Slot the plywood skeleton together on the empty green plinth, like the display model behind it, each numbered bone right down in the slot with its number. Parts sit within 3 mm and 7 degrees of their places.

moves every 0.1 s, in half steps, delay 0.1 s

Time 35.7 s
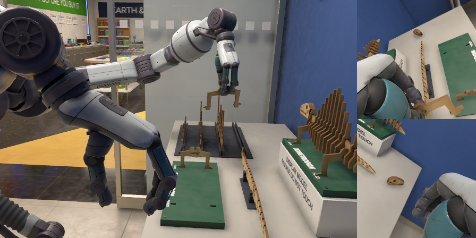C516 R481561351500600499600500493050t522523653i530593655m506594654e355549319 L542547518500599515474485595000t522454653i530433654m506432654e463541598

L461512394504532506500e531498429
L461514394505530504500e526496431
L461516394503522503500e522500435
L461518395501514503500e521502437
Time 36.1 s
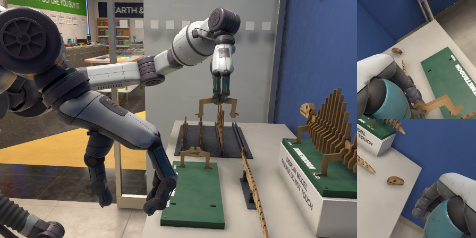C516 R481561351500600499600500493050t522523653i530593655m506594654e355549319 L534550495501598519498481598000t522454653i530433654m506432654e469541583

L462524398e519510443
L463526399500502500500e515508445
L463532401e511514450
L463534401e510516448
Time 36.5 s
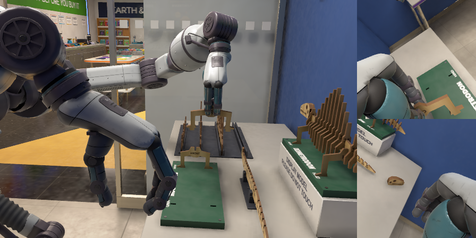C516 R481561351500600499600500493050t522523653i530593655m506594654e355549319 L525556470501598520505480598000t522454653i530433654m506432654e473542571

L464542403e510520448
L466550407e508520451
L470560415
L472566424
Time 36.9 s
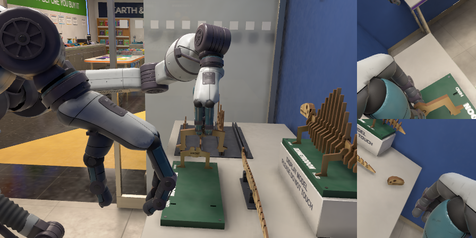C516 R481561351500600499600500493050t522523653i530593655m506594654e355549319 L518564452501598520505480598000t522454653i530433654m506432654e475546559

L475578437
L480586450
L488590468e499548493
L494588484e498542505
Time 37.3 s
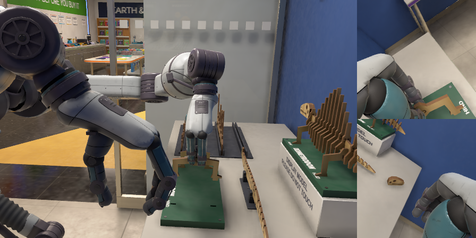C516 R481561351500600499600500493050t522523653i530593655m506594654e355549319 L512580437501598520505480598000t522454653i530433654m506432654e476555550

L496568494
L499544497
L500522500
hold
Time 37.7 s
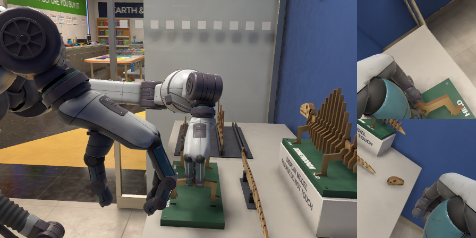C516 R481561351500600499600500493050t522523653i530593655m506594654e355549319 L512596435501598520505480598000t522454653i530433654m506432654e476562551

hold
L500500500
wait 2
L499506502498502499500
L499512502496504498500
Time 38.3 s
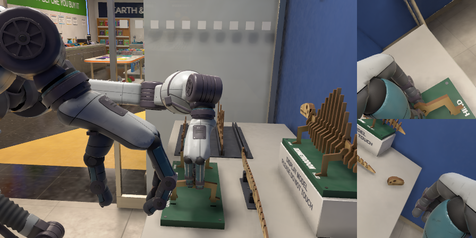C516 R481561351500600499600500493050t522523653i530593655m506594654e355549319 L512596435501598519505481598000t522454653i530433654m506432654e476563551

L500512500
L499506497
L500504496
L500504496
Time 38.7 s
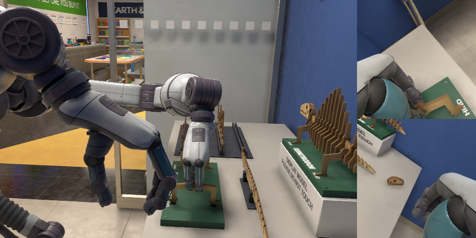C516 R481561351500600499600500493050t522523653i530593655m506594654e355549319 L511598435502598518506482598000t522454653i530433654m506432654e475565552

L501502494
L499502493
L501502494498498499500
L500502496498496499500
